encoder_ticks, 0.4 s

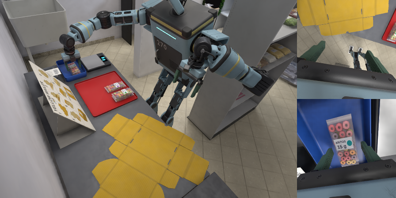R joints 97 42 -90 56 87 -80 108, 600 -407 900, 0 0 -100, -100 6 0, 75. L joints 117 81 -68 132 103 -104 53, 337 356 1156, 21 -1 -98, -1 -100 1, 110. Torso joints 474. Base. Camera 916 718 1734, -48 -50 -72, -77 63 9
3147,2526,1028,2686,3039,1140,3276,75,3376,2971,1271,3555,3224,867,2647,110,474,0,0,2048

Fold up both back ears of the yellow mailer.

3163,2532,1034,2698,3039,1120,3278,75,3376,2972,1271,3556,3224,867,2647,110,474,0,0,2048
